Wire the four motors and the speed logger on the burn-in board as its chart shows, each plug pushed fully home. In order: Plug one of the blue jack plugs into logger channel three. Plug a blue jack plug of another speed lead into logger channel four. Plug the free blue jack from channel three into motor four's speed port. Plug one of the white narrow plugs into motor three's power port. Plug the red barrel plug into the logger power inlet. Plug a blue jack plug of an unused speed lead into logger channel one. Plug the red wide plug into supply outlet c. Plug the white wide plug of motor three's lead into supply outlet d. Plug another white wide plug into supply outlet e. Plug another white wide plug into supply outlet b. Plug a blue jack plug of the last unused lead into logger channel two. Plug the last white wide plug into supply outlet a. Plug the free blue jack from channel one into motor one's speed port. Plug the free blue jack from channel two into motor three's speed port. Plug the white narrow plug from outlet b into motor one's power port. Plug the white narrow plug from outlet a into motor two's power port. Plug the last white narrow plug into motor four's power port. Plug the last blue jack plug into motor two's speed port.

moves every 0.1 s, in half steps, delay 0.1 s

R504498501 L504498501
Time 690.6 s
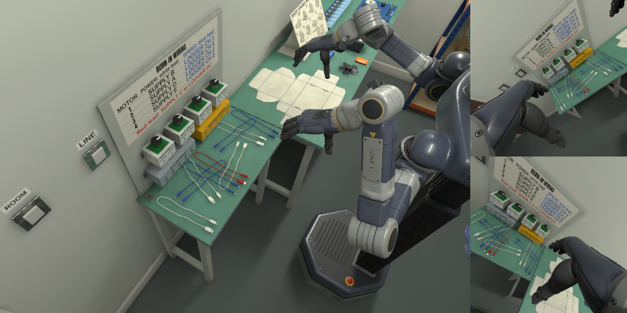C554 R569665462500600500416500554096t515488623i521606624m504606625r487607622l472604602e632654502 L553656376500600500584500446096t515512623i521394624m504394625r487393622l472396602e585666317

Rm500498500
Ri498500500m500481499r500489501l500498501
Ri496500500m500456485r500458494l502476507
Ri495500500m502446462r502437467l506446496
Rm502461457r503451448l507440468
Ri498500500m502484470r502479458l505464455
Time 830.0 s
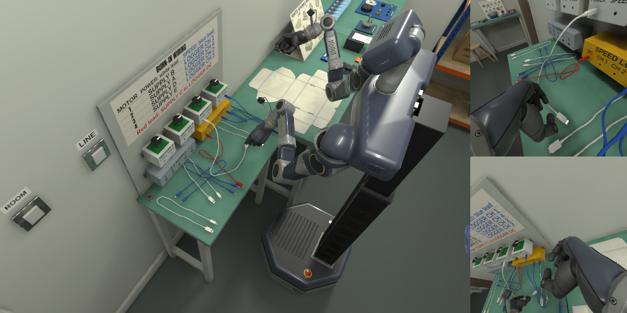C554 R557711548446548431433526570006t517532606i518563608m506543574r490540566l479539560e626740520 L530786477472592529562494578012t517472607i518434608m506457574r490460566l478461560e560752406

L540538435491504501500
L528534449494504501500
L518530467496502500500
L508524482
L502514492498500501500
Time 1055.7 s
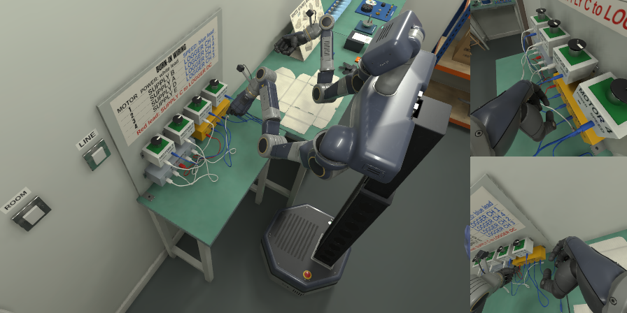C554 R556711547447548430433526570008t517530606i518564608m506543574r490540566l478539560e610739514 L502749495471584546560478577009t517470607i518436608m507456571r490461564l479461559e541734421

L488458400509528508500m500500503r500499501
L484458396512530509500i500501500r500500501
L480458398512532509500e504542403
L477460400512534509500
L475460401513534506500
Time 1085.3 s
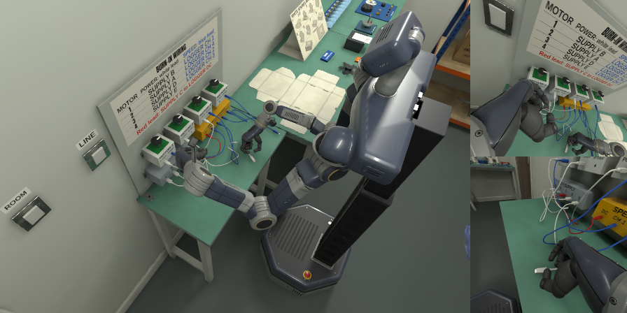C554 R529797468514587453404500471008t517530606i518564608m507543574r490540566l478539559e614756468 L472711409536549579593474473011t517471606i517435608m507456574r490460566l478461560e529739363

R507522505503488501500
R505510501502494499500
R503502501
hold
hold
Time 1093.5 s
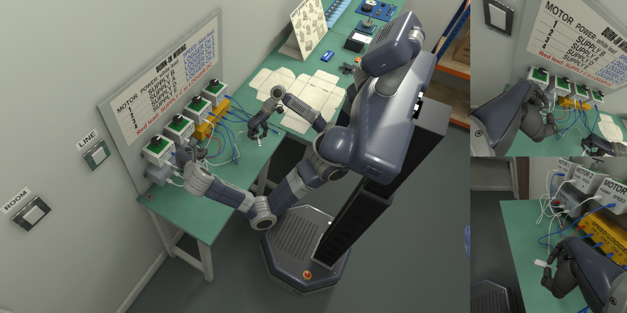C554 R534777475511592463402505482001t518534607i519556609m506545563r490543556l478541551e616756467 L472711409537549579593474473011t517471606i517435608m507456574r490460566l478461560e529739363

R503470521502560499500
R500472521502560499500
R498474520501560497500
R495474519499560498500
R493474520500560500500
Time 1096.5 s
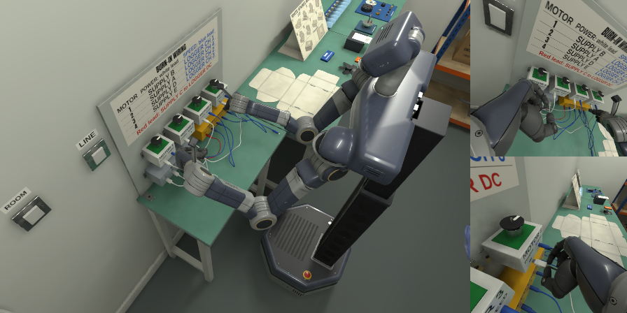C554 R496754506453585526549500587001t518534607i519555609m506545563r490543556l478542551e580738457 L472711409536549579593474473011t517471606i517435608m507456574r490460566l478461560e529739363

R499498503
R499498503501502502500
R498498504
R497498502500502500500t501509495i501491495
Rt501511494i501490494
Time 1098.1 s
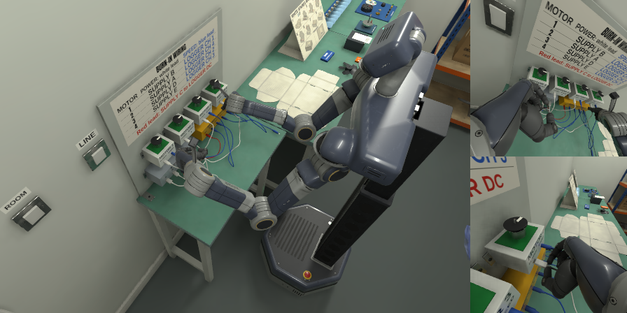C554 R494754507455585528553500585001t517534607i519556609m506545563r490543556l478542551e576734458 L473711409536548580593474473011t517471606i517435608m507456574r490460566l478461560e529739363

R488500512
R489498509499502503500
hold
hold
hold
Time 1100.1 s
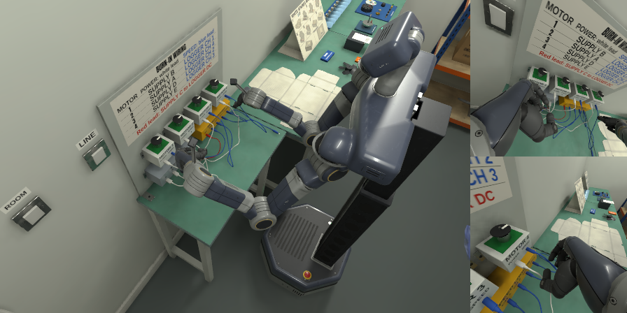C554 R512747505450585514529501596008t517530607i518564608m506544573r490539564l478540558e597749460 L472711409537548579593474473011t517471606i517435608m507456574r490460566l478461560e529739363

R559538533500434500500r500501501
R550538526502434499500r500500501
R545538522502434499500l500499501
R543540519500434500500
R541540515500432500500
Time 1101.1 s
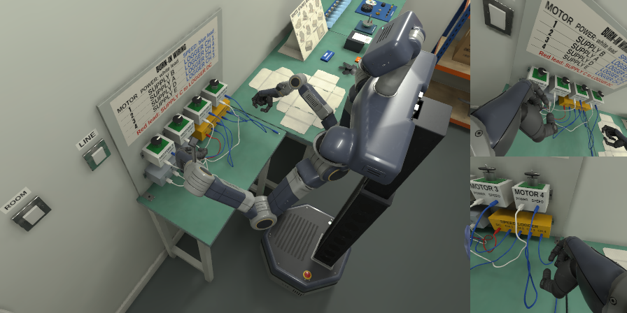C554 R536768513470586459421501561008t517530607i518564608m506544574r490540566l479539560e622757468 L472711410536549579593474473011t517471606i517435608m507456574r490460566l478461560e529739363

R533538501501432502500
R535540500501430502500e440486535
R534540499503430501500
R533542497503432501500
R535544496503434501500
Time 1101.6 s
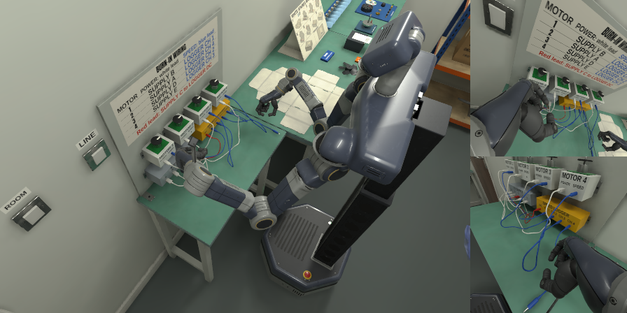C554 R547781513503587450400499493008t517530607i518564608m506544574r490540566l479539560e606753479 L472711410536549579593474473011t517471606i517435608m507456574r490460566l478461560e529739363

R536548495503434501500
R535548493503434501500
R533546493503440501500
R528544496503448501500
R520538495503458501500
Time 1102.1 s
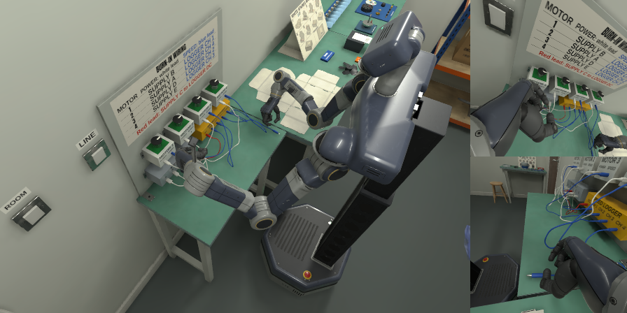C554 R557794512530587462422499437008t517530607i518564608m506544574r490540566l479539560e602750488 L472711410536549579593474473011t517471606i517435608m507456574r490460566l478461560e529739363

R514530496501468502500
R508520498500478500500
R504510500500486500500
R503504501
hold
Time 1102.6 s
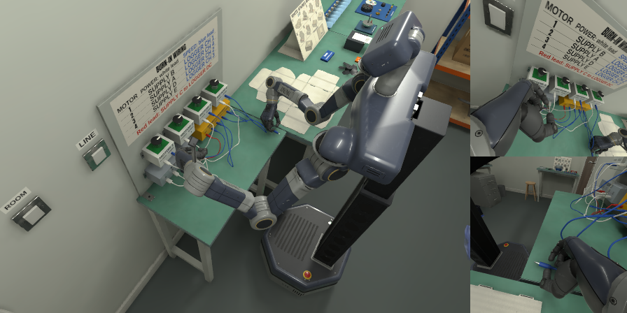C554 R560800511538588470439499421008t517530607i518564608m506544574r490540566l479539560e600748491 L472711410536549579593474473011t517471606i517435608m507456574r490460566l478461560e529739363

hold
hold
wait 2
R501500497
hold
hold
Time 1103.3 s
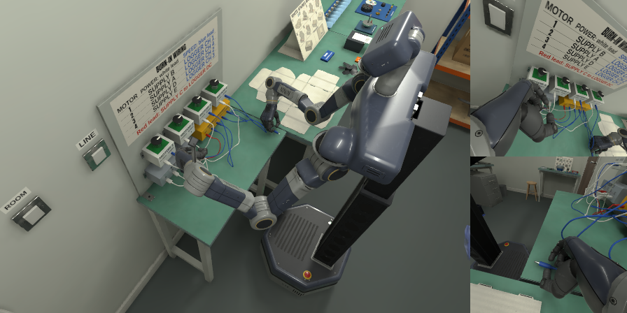C554 R560801511538588470439499421008t517530607i518564608m506544574r490540566l479539560e600748491 L472711410536549579593474473011t517471606i517435608m507456574r490460566l478461560e529739363

hold
R502502496
R502504492503498501500
R500504493
R501504495
R502510496
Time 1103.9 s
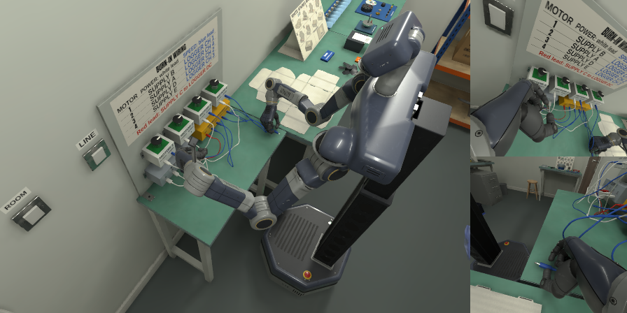C554 R560802510538588471440500420008t517530607i518564608m506544574r490540566l479539560e601749490 L472711410536549579593474473011t517471606i517435608m507456574r490460566l478461560e529739363

R502518499
R501518502
R503512501
hold
Ri500499500
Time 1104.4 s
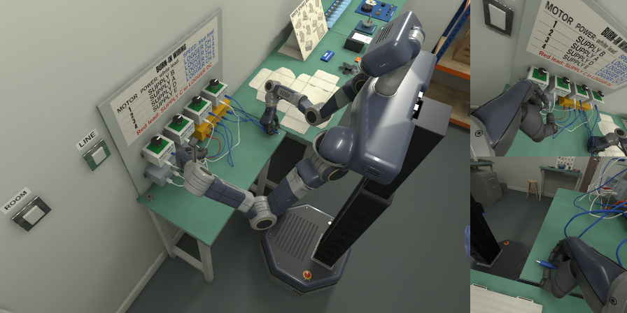C554 R560805510538588471440500420008t518530606i518564608m506544574r490540566l479539560e600748490 L472711409536549579593474473011t517471606i517435608m507456574r490460566l478461560e529739363

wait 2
Rt499505500i500495500
hold
Ri500495500
Ri501495500
Ri501495500
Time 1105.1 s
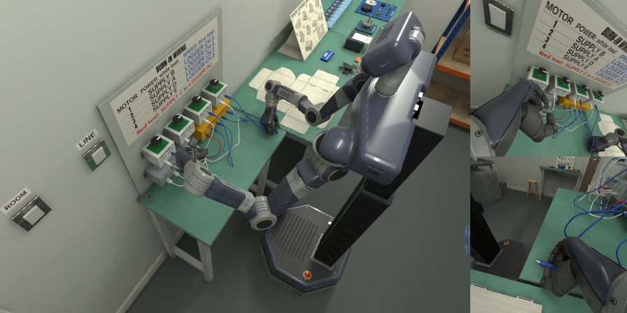C554 R559805510538588471440500420003t518534607i518560608m506544574r490540566l479539560e600749490 L472711409536549579593474473011t517471606i517435608m507456574r490460566l478461560e529739363

Rt500502500i501495500
Rt500499500i500499500
Rt500504497i501496497m500500499r500501499l500500499
Rt500509495i501491495m500500497r500500497l501500497
Rt501512493i502489493
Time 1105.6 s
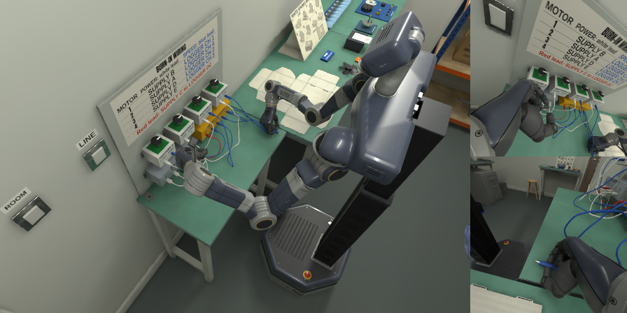C554 R559805510538588472440500420001t518534606i519557608m506544574r490540566l479539560e600749490 L472711409536549579593474473011t517471606i517435608m507456574r490460566l478461560e529739363

R502500499i502490494m500500497r500500497l501500497
R502494499t501512494i502488494m500500497r500500497l501500497
R502488499t500510496i500490495m500500497
R503484501t500506498i499493497m500500497r499500497l500500498
R503478501t500505498i501495498m500500497l500500498
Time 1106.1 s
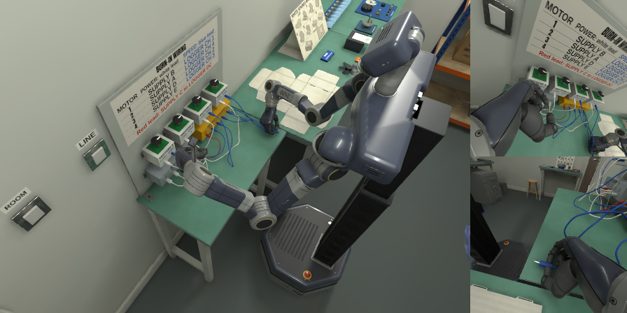C554 R559804510538588472440500420000t518536606i519555608m506544568r491540561l480539555e601749490 L472711410536549579593474473011t517471606i517435608m507456574r490460566l478461560e529739363

R503474498m500500497r500501497l500500498
R503472498500506500500i501495497m500500497r500501498l500501498
R508472498503516501500m500500497
R510466497504528500500
R510456497504540500500m500501499r500501499l500501499
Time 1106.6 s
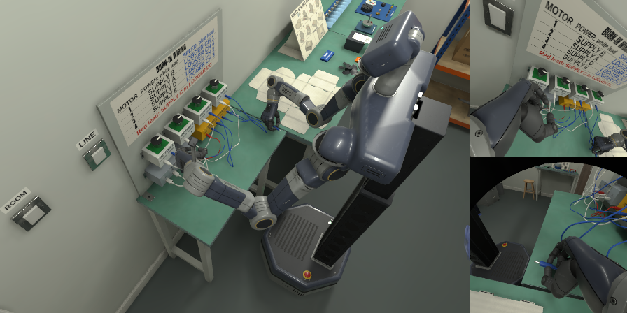C554 R560796509535589470433501426000t518535606i519556608m507544564r490541557l479540552e604751486 L472711410536549579593474473011t517471606i517435608m507456574r490460566l478461560e529739363

R508450498507550500500
R506448499509556499500t501506497i501494497r500501499l500501499
R504448500510558497500t501507497i501493496r499502499l500501500
R502452499510560497500t502508496i502492495l500501500
R501456497507560496500t501510495i502491494
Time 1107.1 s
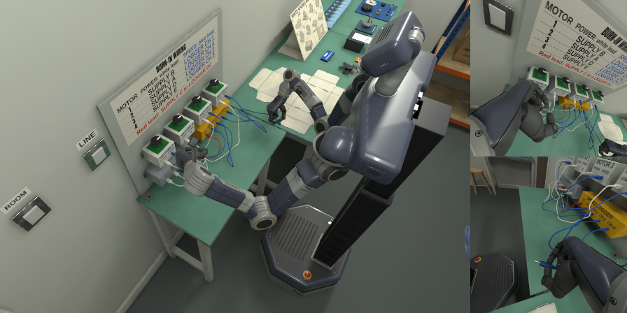C554 R561783509519591464405507468000t518535606i519555608m506545563r490543556l478541551e614756475 L472711410536549579593474473011t517471606i517435608m507456574r490460566l478461560e529739363

R500458496506560494500t501511494i502490493
R498458497505560493500t501512493i502488492
R497460495503560494500
R494462494503562494500t502513494
R493462492500562493500i502487493
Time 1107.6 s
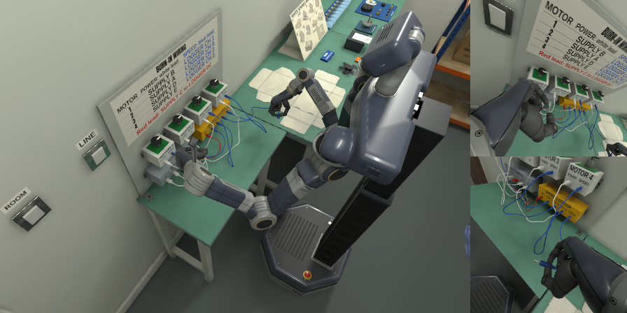C554 R559771508502593463404513526000t518536606i519555608m506545563r490543556l478542551e625757468 L472711410537549579593474473011t517471606i517435608m507456574r490460566l478461560e529739363

R492462491499560494500
R490464487498560492500
R486466485496562493500
R483466482495562496500
R481466479494560497500
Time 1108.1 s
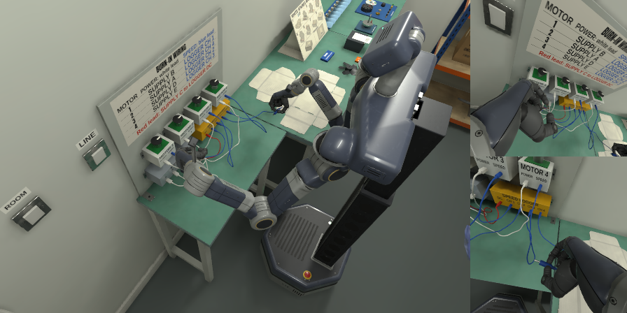C554 R555761504487593465436519574000t518536606i519555609m506545563r490543556l478542551e628757468 L472711410536549579593474473011t517471606i517435608m507456574r490460566l478461560e529739363

R477468476493560500500
R472468472492560502500
R466468466491560505500
R458472460491560508500
R452474454493558511500
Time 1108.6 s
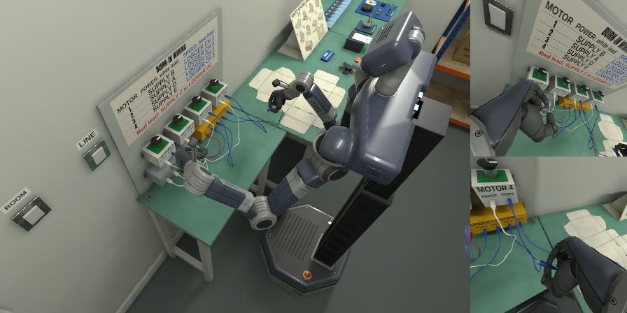C554 R547753498469590471481524595000t518536606i519555609m506545563r490543556l478542551e620757469 L472711410536549579593474473011t517471606i517435608m507456574r490460566l478461560e529739363

R447478452494550513500
R445482453495542515500
R448488463498534513500
R456492472499526510500t501511494i502489492
R467496482497520506500t501509495i502490493m500500499
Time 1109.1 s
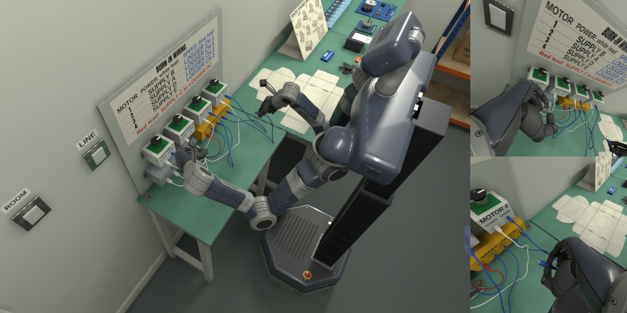C554 R530747485447584487523529593000t518536606i519555609m506545563r490543556l478542551e604753464 L472711409536549579593474473011t517471606i517435608m507456574r490460566l478461560e529739363

R477498492498514504500t500505497i501494496
R487498498499508503500
hold
Rt501506497
hold
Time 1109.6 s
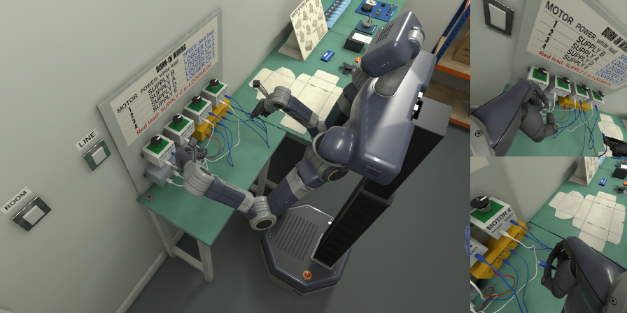C554 R524747484444582491531531590000t518535606i519555608m507545562r490543556l478542551e600751463 L472711409536549579593474473011t517471606i517435608m507456574r490460566l478461560e529739363

hold
hold
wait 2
R504500502
hold
hold
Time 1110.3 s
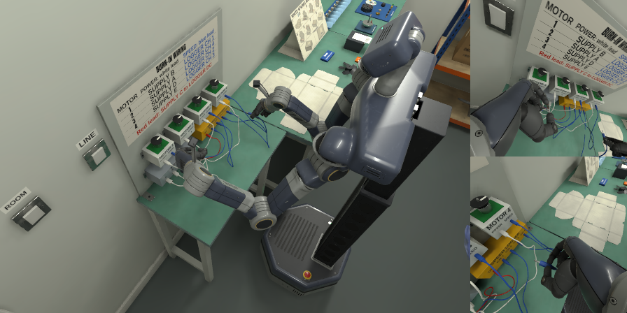C554 R525747484444582491531531590000t518535606i519555608m507545562r490543556l478542551e601752463 L472711409536549579593474473011t517471606i517435608m507456574r490460566l478461560e529739363

R503498501
B500501500
B501507500
B503518500
B505530500
L495502491502500499500 B506541500
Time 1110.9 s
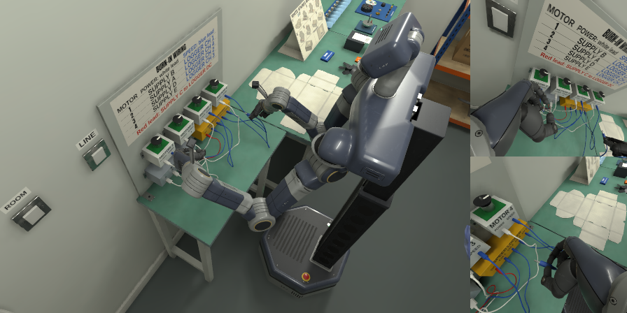C554 R522747481443582491531531590000t518535606i519555608m507545562r490543556l478542551e598751461 L470711407536549579593474473011t517471606i517435608m507456574r490460566l478461560e527739360

B507549501
B508552501
B509552500
B508550500
L506498506 B507543500
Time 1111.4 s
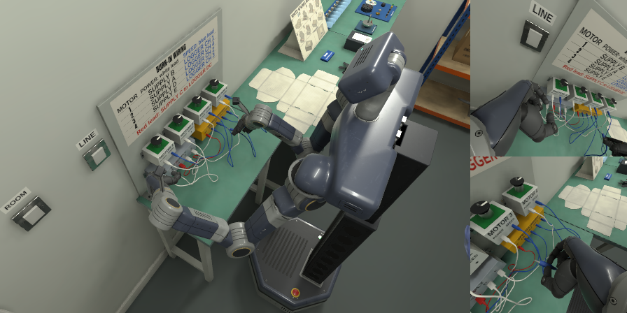C554 R503747457444582491531531590000t518535606i519555608m507545562r490543556l478542551e581751440 L451711383536548580593474473011t517471606i517435608m507456574r490460566l478461560e510739339

B505534500
B504523500
B502511500
hold
hold
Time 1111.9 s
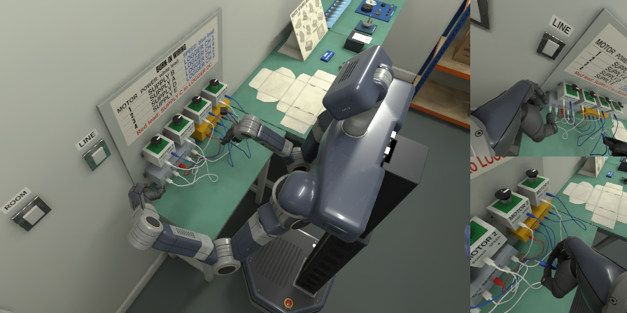C554 R495747447444582491531531590000t518535606i519555608m507545562r490543556l478542551e571752427 L442711373537548580593474473011t517471606i517435608m507456574r490460566l478461560e500739327

hold
hold
hold
hold
hold
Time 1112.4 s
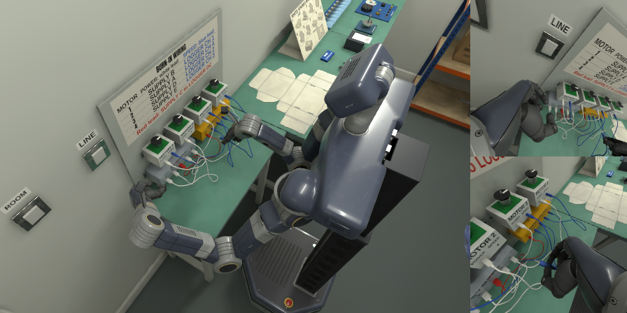C554 R495747447444582491530531590000t518535606i519555608m507545562r490543556l478542551e571751427 L442712373536548580593474473011t517471606i517435608m507456574r490460566l478461560e500739327

hold
hold
hold
hold
R492500502500502500500
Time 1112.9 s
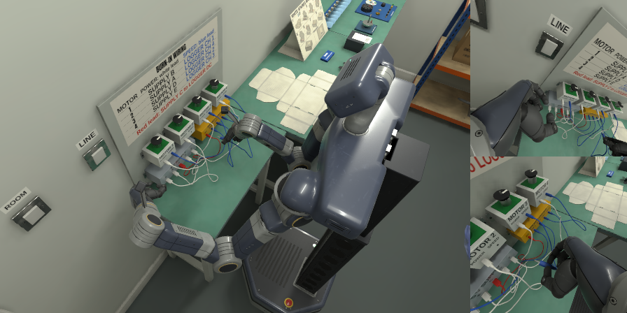C554 R495747448444582491531531590000t518535606i519555608m507545562r490543556l478542551e571751427 L443711373536548580593474473011t517471606i517435608m507456574r490460566l478461560e500739327

R480502509498504501500
R469506514496506500500
R458510515494510501500
R449516516492516502500 L503498501
R442518515489520502500
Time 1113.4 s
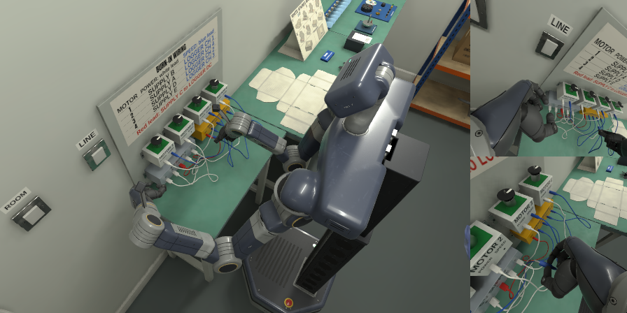C554 R484750451443581492538535586000t518535606i519555608m507545562r490543556l478542551e564748427 L443711373536548580593474473011t517471606i517435608m507456574r490460566l478461560e500739327

R445518516489518502500t501507497i501493496
R453516515494512501500t501508496i502492495m500500501
R464510514497508502500t501509496i502491495
R473506513498506504500t501511495i502490494
R481504511t501509496i501491494
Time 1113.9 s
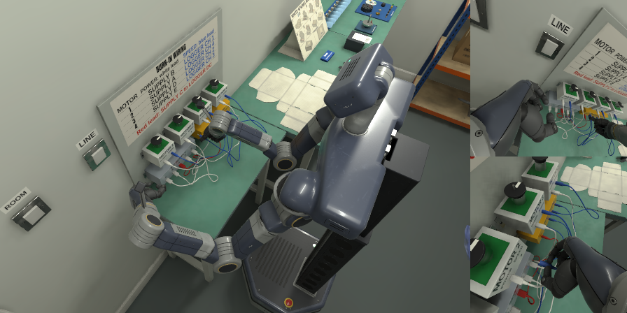C554 R471754455441580494547540578000t518535606i519555608m506545563r490543556l478542551e555742426 L442711373536548580593474473011t517471606i517435608m507456574r490460566l478461560e500739326

R489502509t501506498i501494496m500500499
R498500504500500500500
Ri501494496
Rt501506497
hold
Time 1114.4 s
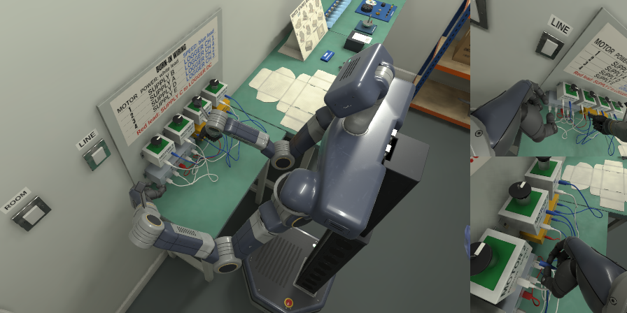C554 R469754456441580494547541578000t518535607i519555608m507545562r490543556l478542551e554742427 L442711373536548580593474473011t517471606i517435608m507456574r490460566l478461560e500739327

hold
hold
hold
R499500505497498495500
R493498508494498490500
R490498510494496490500
